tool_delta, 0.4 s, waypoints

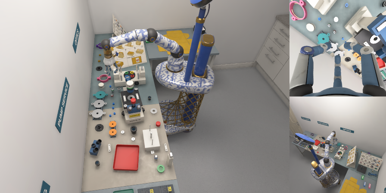R -265 993 1147, 2 100 1, 42 0 -91, 38, tips 0 -27 147, 23 13 146, -23 13 146. Base. Camera 2093, 0 75 66, 100 0 0

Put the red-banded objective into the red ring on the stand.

R471493644500499459501t500500500i500500500m500500500 B500500500
